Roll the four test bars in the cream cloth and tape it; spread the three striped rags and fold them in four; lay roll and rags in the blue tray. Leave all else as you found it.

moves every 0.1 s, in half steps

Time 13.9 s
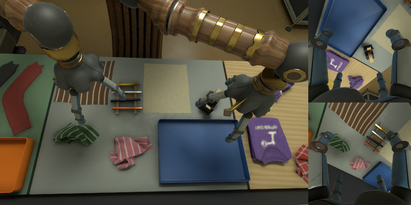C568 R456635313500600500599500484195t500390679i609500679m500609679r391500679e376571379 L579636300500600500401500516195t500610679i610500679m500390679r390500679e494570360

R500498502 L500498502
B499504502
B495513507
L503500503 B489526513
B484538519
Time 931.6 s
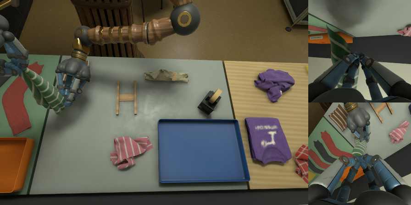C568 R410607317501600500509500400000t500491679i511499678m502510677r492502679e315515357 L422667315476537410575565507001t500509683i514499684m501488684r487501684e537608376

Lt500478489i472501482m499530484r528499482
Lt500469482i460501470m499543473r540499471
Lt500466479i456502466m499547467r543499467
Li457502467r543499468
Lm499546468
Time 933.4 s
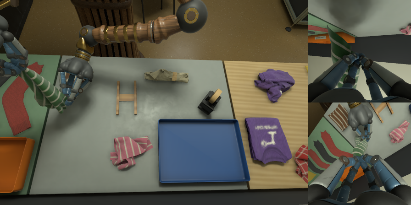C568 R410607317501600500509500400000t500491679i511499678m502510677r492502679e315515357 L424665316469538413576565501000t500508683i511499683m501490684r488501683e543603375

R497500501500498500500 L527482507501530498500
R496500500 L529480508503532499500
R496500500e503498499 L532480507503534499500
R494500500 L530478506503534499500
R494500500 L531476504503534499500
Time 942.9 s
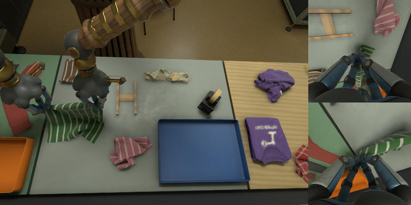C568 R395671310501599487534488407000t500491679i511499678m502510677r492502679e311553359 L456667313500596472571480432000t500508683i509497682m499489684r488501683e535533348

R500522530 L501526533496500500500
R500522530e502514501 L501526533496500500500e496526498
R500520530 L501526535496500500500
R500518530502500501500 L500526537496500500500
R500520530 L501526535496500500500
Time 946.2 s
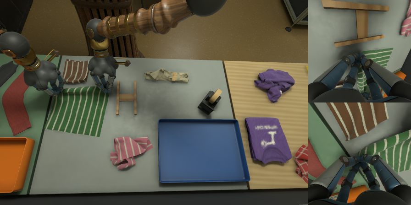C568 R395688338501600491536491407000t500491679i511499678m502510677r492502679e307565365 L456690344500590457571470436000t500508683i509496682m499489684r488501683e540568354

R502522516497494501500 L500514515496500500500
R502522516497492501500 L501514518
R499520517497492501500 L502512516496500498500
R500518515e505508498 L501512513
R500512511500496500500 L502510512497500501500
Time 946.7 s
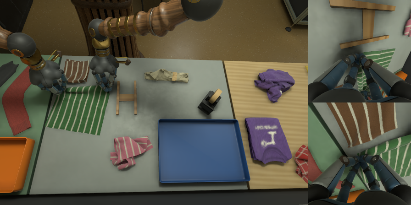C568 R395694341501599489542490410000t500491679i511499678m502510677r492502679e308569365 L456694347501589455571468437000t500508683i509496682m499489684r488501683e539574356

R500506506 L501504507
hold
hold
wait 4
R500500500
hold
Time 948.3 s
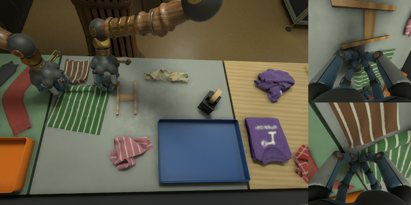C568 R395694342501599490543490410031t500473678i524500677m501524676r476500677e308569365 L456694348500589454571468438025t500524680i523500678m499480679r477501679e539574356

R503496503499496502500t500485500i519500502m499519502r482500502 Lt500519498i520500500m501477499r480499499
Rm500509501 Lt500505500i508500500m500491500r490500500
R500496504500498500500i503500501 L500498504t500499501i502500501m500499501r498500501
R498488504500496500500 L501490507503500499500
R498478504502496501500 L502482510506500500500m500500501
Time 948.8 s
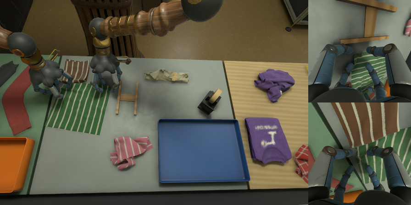C568 R395693342501599489546490412064t500458678i542500679m500542679r458500679e308568365 L456693349500589455571468437065t500542679i542500679m500458678r457500679e539574356

R498468504503496499500 L504472512508500501500r501500500
R498462506503496499500 L502466516509500499500i499500500
R496460505504494502500e497464492 L503464514507500499500
R493462501504494502500e502464490 L503464508509500499500
R492470494504494500500e499466493 L506466492513502499500
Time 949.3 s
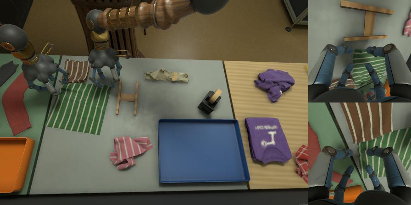C568 R394684343501600492550492414064t500458678i542500679m500542679r458500679e306559364 L457686352500592461571472435064t500542679i542500679m500458679r458500679e542566355

R486476488506494500500 L506468474520504500500
R480478481506492500500 L507470457522504498500
R478480474506492500500 L507472442522504498500e496418483
R477484471506492500500 L506476438522504500500
R479488472506492500500 L503482436522504500500
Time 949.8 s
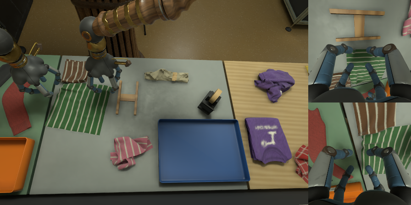C568 R389678337501600498556498417064t500458678i542500679m500542679r458500679e304551363 L458678340501598480568485428064t500542679i542500679m500458679r458500679e542548351

R483496473504494502500 L502494438520506500500
R486504472501496503500 L501502440516506498500
R487510473500496504500 L502512442515506495500
R489512474498494504500 L500516444512508496500
R491512479498494504500e515504489 L500516454512506498500
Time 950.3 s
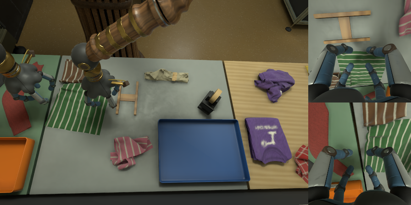C568 R385679330499600500560501420064t500458678i542500679m500542679r458500679e306550362 L459679325502600495564494424064t500542679i542500679m500458679r458500679e536544348

R495510485e515502489 L500514468508504497500
R499504493 L502506484503502499500
L501500498500500500500
hold
hold
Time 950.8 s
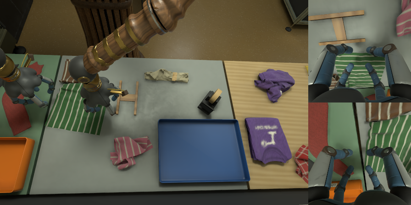C568 R383681326498600499562501421064t500458678i542500679m500542679r458500679e307550361 L458682319503600500562498422064t500542679i542500679m500458679r458500679e533546347

R503508503499500502500t500502501i496500500m500497500r503500500 L502508501t500497500i498500500m500503500r503500500
R506518507501500503500t500504501i495500500m500495500r505500500 L500518500t500495500i495500500m500505500r505500500
R510528508501500503500t500504500 L497528501t500495500m500505500r505500500e495538502
R511532509501502503500t500504498i494500498m500494498r505500498 L497532501498498499500t500499500i499500500m500501500r501500500e501554507
R511534511t500502500i499500500m500499500r501500500 L497532501t500494498i491500497m500509497r509500497e498548506
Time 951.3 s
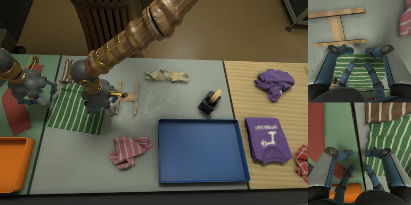C568 R385686327496600500561503421056t500462679i538500679m500537679r462500679e310554359 L458686319504600500562498422055t500537679i538500679m500462679r463500679e533553348

R511532511498502504500 L499532502t500499500i498500500m500502500r501500500
R510526508 L497526501t500496499i494500498m500507498r506500498
R507520505499500502500i501500500 L499518502t500502501i502500501m500498501r497500501
R504510506 L499510502500498500500i502500501r498500501
hold
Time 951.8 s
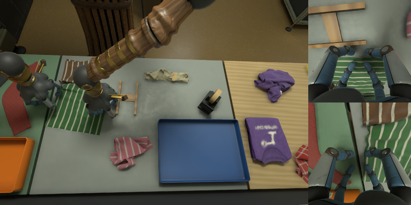C568 R387694329494600500561504420054t500463679i537500679m500537679r463500679e313560358 L457694319504600500563497423049t500535679i534500678m500466678r466500678e531559348

L501498503
hold
hold
hold
R501502503 L501502503
R501508503 L501506503
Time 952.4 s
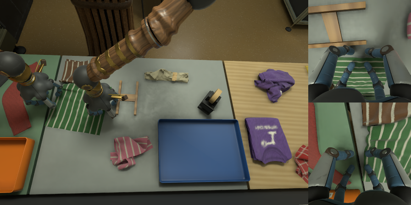C568 R387694329494600500561504421054t500463679i537500679m500537679r463500679e313560358 L457694319504600500563497423051t500536679i535500679m500465678r465500679e531559348

R501510503 L501510503
R501510503e510506496 L501512503
R501510503 L500510504
R499508502 L501508503
hold
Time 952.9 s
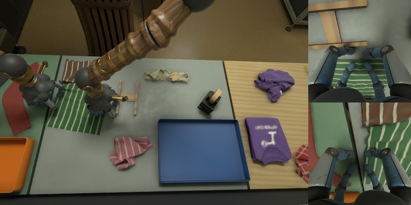C568 R387697329494600500561504421053t500463679i536500678m500536679r463500679e314561358 L457697319504600500563497423051t500536679i535500679m500465678r465500679e531561349

Rm500501500
hold
Rm500502501 Lm500499501r499500501
Rt500503500i499500501m500499501r503500500 L501502503t500497500i498500500m500501501r501500501
R501502503t500506500i497500501m500496501r505500500 L499502502t500495500i496500500m500504500r504500500
R504504502i496500501r505500500 L497504501t500495500i496500500m500504500r504500500
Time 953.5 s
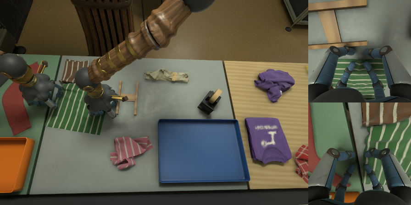C568 R387697330495600500561503421047t500467679i534500679m500534679r466500679e314561358 L457697319504600500563497423045t500532679i533500679m500468678r468500678e531561349

R506504502t500506500i496500500m500495500r505500500 L497504503t500495500i495500500m500504500r504500500
Rt500506500i496500500m500496500r505500500 L497502503t500495500i495500500m500503501r503500501
R504504502t500506500i496501501m500496501r505500500 L497502503t500495500i495500500m500503501r503500501
R504502502t500506500m500497501r505500500 L497502503t500495500i495500500m499503501r503500501
R505502504t500506500i497501501m500497501r505500500 Lt500495500i495500500m499504501r504499501
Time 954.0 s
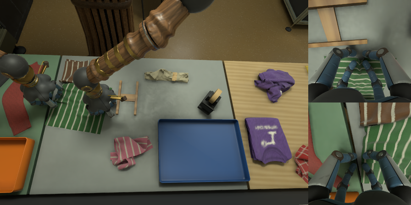C568 R388697329494600500561503421030t500476679i526500678m499526678r473500679e315562358 L456697319504600500563497423030t500524679i526500679m501474678r474501678e530562349

R505504504t500506500i496500501m501496501r505500500 L497502503t500495500i495500500m499504501r504499501
R506504502t500506500i496500501m501496501r505500500 Lt500495500i495500500m500504500r504499500
R504502502t500506500i496500501m501496501r506500500 L497504503t500495500i495500500m500505500r505500500
R504502502t500506500i496501501m501496501r506500500 Lt500495500i495500500m500504500r504500500
R506504502t500506499i496501500m500496500r506500499 L497502503t500495500i495500500m499503501r503500501
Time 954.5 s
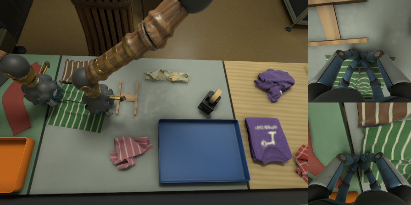C568 R389697329494600500561503421012t500486679i518499679m500518679r481500679e316562357 L455697319504600500564497423014t500517679i519500679m501483678r483501678e529562348

Rt500506499i496501500m500495500r506500499 L497502503t500495500i494500500m499503501r503499501
R505504504t500506500i496501501m501496501r506500500 L497502503t500495500i494500500m499503501r503499501
R506502502t500505500i496501501m501497501 L497502503t500495500i494500500m499504501r504499501
Rt500506500i496501501m501496501r505500500 L497502503t500494499i494500499m499504500r504499500
R504504502t500507500i495501500m501495500r507500499 L497504503t500494499i493500499m499505500r505499500
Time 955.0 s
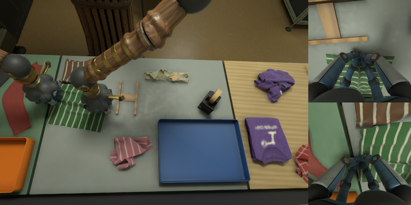C568 R390697329494600500561504421001t500492680i513499679m498513679r486500680e317563357 L454697319504600499564497423005t500511680i513500680m501487679r487501679e528562348

R504506502t500507500i499501500m502494500r508500499 L497504503t500493499i492500500m499506500r503499500
R504506502m502499499r509500500 Lt500495499i491500500m498501499r501499499
Rt500505497r511499499 Lt500498498i490500499
Rt500516492i483501491m501483491r518499489 Lt500486492i482500489m499517490r517499490
Rt500525486i470500481m500470481r529500477 Lt500477486i470500478m499530482r530500482
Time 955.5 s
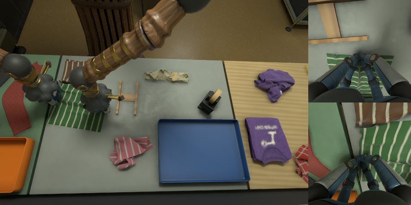C568 R390696329494600500560504420000t500493683i513499680m499512680r489501683e317562357 L454696319504600500563497423002t500510681i509499682m501488679r488501679e528562348

Rt500533480i461501472m501461472r539500466 Lt500470480i460500467m499538473r538499473
Ri463502473r539499469 Li460501469
hold
R500502504t500532480 L498502504
R500494504 L498494504
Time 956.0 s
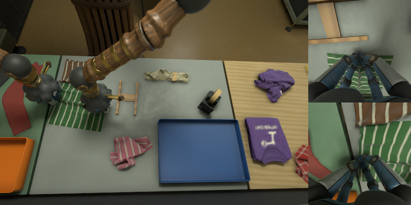C568 R391696329494600500561503420000t500493682i512499680m498511680r489501681e317562357 L453696320504600500563497423000t500509680i509499682m501489680r489501679e528562348

R501484503501500498500 L499484502
R500476504 L501474503e502482496
R500472504500500496500e491480501 L500470504
R501472503 L500472504
R499476502 L499476502
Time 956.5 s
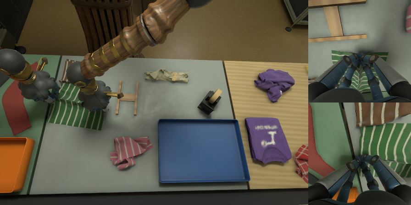C568 R391690329497600500561502421000t500493682i512499680m498511680r489501681e314558357 L453690320504600499563497423000t500508680i509499682m501489680r489501679e529557347

R499484502501500498500 L500484500
R500490500 L502490501
hold
hold
hold
hold
hold
hold
hold
hold
hold
hold
hold
hold
hold
R501498503
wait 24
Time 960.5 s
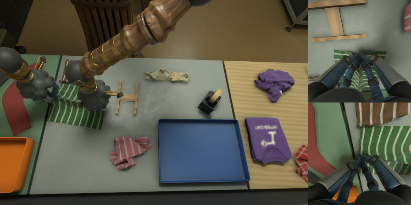C568 R391689329497600500561502421000t500493682i512499680m498511680r489501681e313557358 L453688320504600500563497423000t500508680i509499682m501489680r489501679e530556347

R502490501 L501490503499500502500
R502480501498498499500 L502480505499498502500
R503470499499498497500 L504472506499496502500
R502466496501498498500 L503468508501496503500
R502464496501496498500 L502464510e513476501
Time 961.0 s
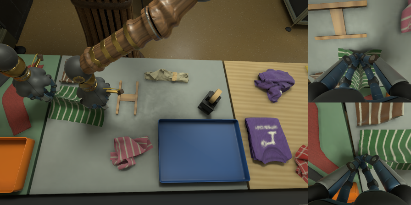C568 R391684328499600500562501421000t500493682i512499680m498511680r489501681e311553359 L454684320503600499565498424000t500508680i509499682m501489680r489501679e533553348

R502464496499496497500e496472498 L503462508501496503500
R502464496499496497500e496476500 L503464508500496504500
R503466497501496498500e496480500 L503468508500496504500
R503470497501496498500 L503472508500496500500
R503472497500494500500 L503472508500496500500
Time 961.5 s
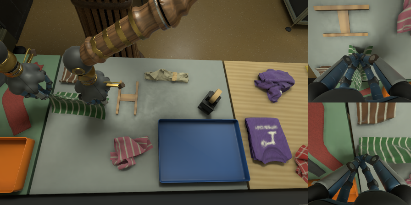C568 R391674327501600500565499424000t500493682i512499680m498511680r489501681e309547359 L454674322500600499568499427000t500508680i509499682m501489680r489501679e537546349

R502472496500494500500 L503472508500494500500
R502472496500494500500 L505472509500494500500
R502472496500494500500 L502472510500494500500
R503474497500496500500 L502476510502494501500
R503478497500496500500e509484493 L503478508502496501500
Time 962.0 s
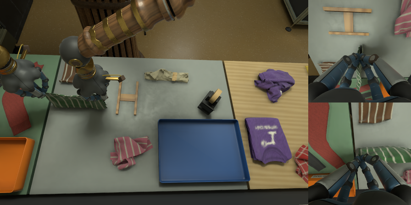C568 R392667325501600500569499428000t500493682i512499680m498511680r489501681e308542359 L455667324500600500572500430000t500508680i509499682m501489680r489501679e540542350

R503482497500496500500e507484494 L502480505500496500500e500488500
R503484499500496500500e506492496 L502484505
R501488498e503496497 L502488505500498500500
R500494500e500502500
hold
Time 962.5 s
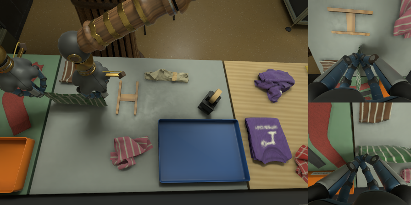C568 R392664324501600500571499429000t500493682i512499680m498511680r489501681e309539359 L455664325500600500573500432000t500508680i509499682m501489680r489501679e541540350

hold
hold
hold
hold
hold
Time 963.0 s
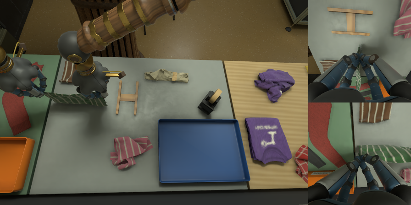C568 R392664324501600500571499429000t500493682i512499680m498511680r489501681e309539359 L455664325500600500573500432000t500508680i509499682m501489680r489501679e541539350

R501498503
hold
hold
hold
hold
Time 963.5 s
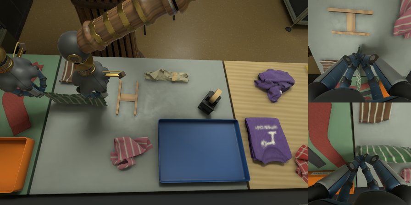C568 R392664324501600500571499429000t500493682i512499680m498511680r489501681e309539359 L455664325500600500573500432000t500508680i509499682m501489680r489501679e541539350

hold
hold
hold
hold
hold
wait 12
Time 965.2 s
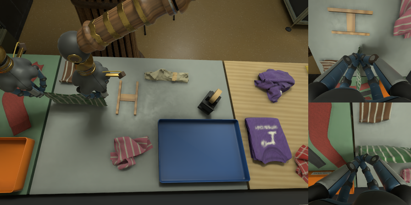C568 R392664324501600500571499429000t500493682i512499680m498511680r489501681e309539359 L455664325500600500573500432000t500508680i509499682m501489680r488501679e541539350

R501504498502500501500 L500504500504500500500
R502510496506500500500 L500510496506500500500
R501518492509498499500 L499516491509500499500
R501520487511498500500 L501520487511500500500
R501520481511500500500 L501522481511500500500
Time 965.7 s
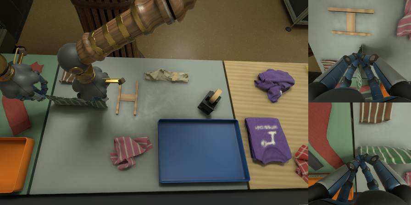C568 R392667322501600506571504430000t500493682i512499680m498511680r489501681e311543357 L455667323500600507573504432000t500508680i509499682m501489680r488501680e539544350

R502520475513500501500 L501522477511500500500
R502524470513500501500 L502522470511500500500
R501524466511500500500e536532482 L502524464513500501500e469534491
R500524463511500500500e537534483 L501524461511500500500
R500524463511500500500e543536481 L500524463509500499500
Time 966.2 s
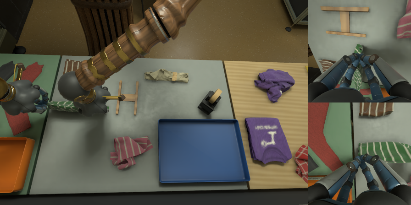C568 R392675313501598519571513431000t500493682i512499680m498511680r489501681e319550354 L455675313500598519573513433000t500508680i509499682m501489680r488501680e533552348

R500526468511500500500 L501526466511500500500
R500524468508500501500 L500526468511500500500
R502526468508500501500 L502526470509500499500
R502526468511500500500 L501524472509500499500
R503526473511500500500 L501524472511500500500
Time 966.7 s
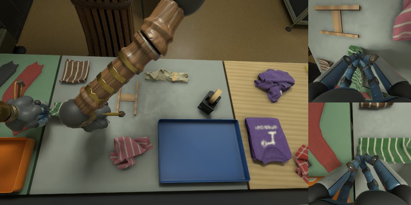C568 R392682304501595530571520433000t500493682i512499680m498511680r489501681e329561350 L455682304500595530573520435000t500508680i509499682m501489680r488501680e523562347

R501524472508500501500 L502526470509500499500
R501522472508500501500 L500526474509500499500
R502522475511500500500 L500522474509500499500
R499520476508500501500 L502520475509500499500
R501518477506500500500 L501518477507500499500
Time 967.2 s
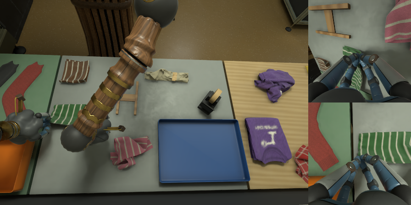C568 R392688296501592539571527435000t500493682i512499680m498511680r489501681e343571348 L455689296500592539573527438000t500508680i509499682m501489680r488501680e508573346

R502518475506500500500 L501518477506500500500
R501518477506500502500 L501518477504500500500
R501516477506500502500 L500514480504500500500
R501512481506500500500 L500508489503500499500
R500508494 L502502501501500498500
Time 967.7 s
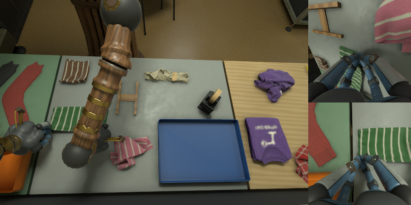C568 R393693289502589545571531437000t500493682i512499680m498511680r489501681e364580347 L455693290499590544573531440000t500508680i509499682m501489680r488501680e486582349

hold
hold
hold
R500496504
L502496510
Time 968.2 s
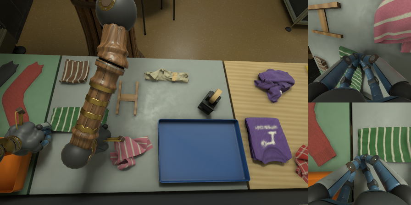C568 R392693289501589545571531437000t500493682i512499680m498511680r489501681e366581347 L455693290500590544574530439000t500508680i509499682m501489680r488501680e482583350

hold
hold
L502492512500500500500
Rr538499471 Lt500472481i461501470
Rt500522487i473501480m502472480r526499481 L502494510t500482487i471501478m499527480r527499480
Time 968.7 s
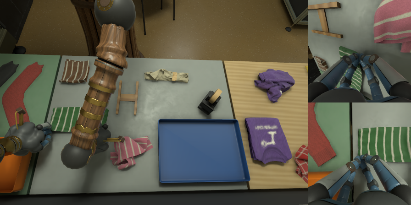C568 R392693289501589545571531437000t500493682i512499680m498511680r489501681e366581347 L455693290500590544574530439000t500508680i509499682m501489680r488501680e481583350

R500494504497500501500t500500495i501501495m502501496r502499492 L504494510497500501500t500505497i500501494m499501493r501499493
R500494504494500500500t500474497i521501499m502522501r479499499 L502492512494500500500t500522499i522501497m499479501r479499500
R500492504491500501500t500471498i526501501m502527500r475499499 L507490509491500501500t500527500i529500499m498473501r479498500
R501492507491500501500t500475500i525501502m501525501r474499501e476484496 L503490508493500501500i526500501m499473503r474498503
R500490504490500498500t500489499i512500501m500512500r481499500 L502490505493500501500t500511500i514500501m500487500r486499501e522484494
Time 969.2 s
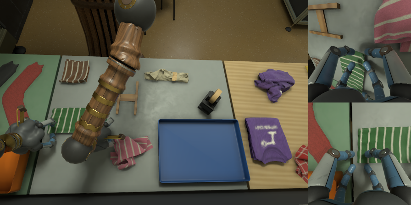C568 R393693289500592539571528435052t500465680i537500679m500537679r464500679e358577347 L456692291500592539573527437053t500536679i536500679m500463679r465500678e495579348

R498490504490500498500i503500500m500504500r487499499 L501492507491500501500m500496500r494500501e523482492
R498490504489500500500 L500490504491500501500t500501500i501500500e525486497
R498484504487500499500r496500500 L501484503488500502500m500501500
R500480506486500498500r503500501 L501478503484500502500
R499470508481500499500r506500501 L501470503480500500500
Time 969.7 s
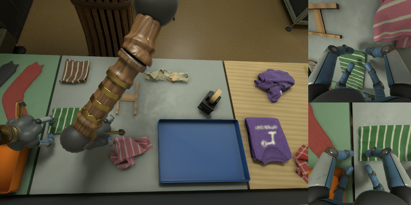C568 R392689289500596528571519433056t500462679i538500679m500538679r456500679e345570347 L456689290500596528573519434056t500538679i538500679m500462679r462500679e508571346

R502466512480502500500r507500500 L501466503480502500500
R500466511481502499500e457460504 L499468502482502501500
R499472513483500499500 L500474500484500502500
R500478522486500498500r501500500 L497480497487500501500
R504484532490500498500 L493486495491502501500
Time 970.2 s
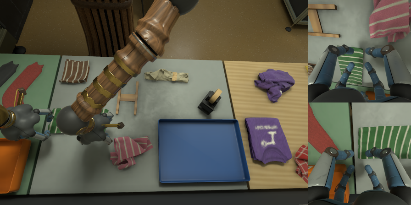C568 R392682293501599511571507430056t500462679i538500679m500538679r462500678e331558349 L455682289500599513572509431056t500538679i538500679m500462679r462500679e519561345

R505488545492500499500 L490488492493502501500
R510490560491500501500e475478507 L486490488493500501500e483496495
R512490570491500501500e478472506 L480490485494500500500
R516490576494500500500e482480506 L478492484494502500500
R516492576494500500500e482486508 L476494486493502501500
